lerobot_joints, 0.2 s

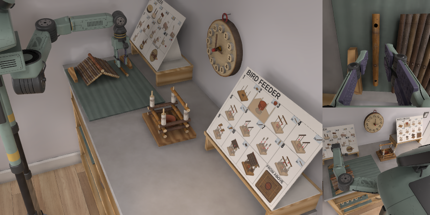R joints -75 100 92 79 80 90 80, 713 342 64, 0 0 -100, -100 -9 0, 31. Torso joints 604. Base. Camera 233 -1357 982, 32 76 -57, 92 -38 1
{"j1.pos": -75.1, "j2.pos": 100.1, "j3.pos": 92.0, "j4.pos": 79.5, "j5.pos": 79.7, "j6.pos": 90.0, "j7.pos": 80.5, "grip.pos": 26, "t1.pos": 603.7, "forward.pos": 0.0, "left.pos": 0.0, "turn_left.pos": 0.0}

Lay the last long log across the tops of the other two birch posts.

{"j1.pos": -75.0, "j2.pos": 98.9, "j3.pos": 92.9, "j4.pos": 79.8, "j5.pos": 80.7, "j6.pos": 88.8, "j7.pos": 80.3, "grip.pos": 26, "t1.pos": 603.7, "forward.pos": 0.0, "left.pos": 0.1, "turn_left.pos": 0.0}
